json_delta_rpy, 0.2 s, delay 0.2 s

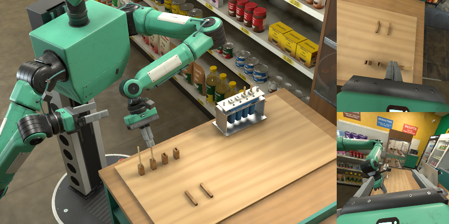R 425 -283 376, 39 92 -7, 86 -34 38, 110. L 483 -127 140, 52 -19 -83, -35 -94 0, 1. Base. Camera 1349 -999 1316, -51 57 -64, 78 63 -5

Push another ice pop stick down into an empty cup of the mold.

{"left": {"position": {"x": 2.2, "y": 7.0, "z": 42.6}, "grip": 0.00}}
